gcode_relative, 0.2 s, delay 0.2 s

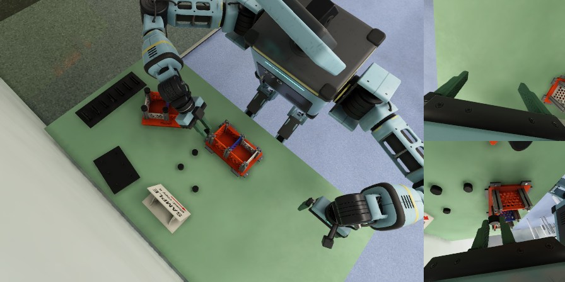R 443 -95 122, -15 63 -77, -97 -23 0, 23. L 439 385 152, 0 0 -100, 0 -100 0, 110. Base. Camera 799 163 1028, -34 -21 -91, -67 74 8

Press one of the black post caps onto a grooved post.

T1 G91 G1 X-1.5 Y2.3 Z-1.5 A-0.1 B0.0 C0.3 S0.0
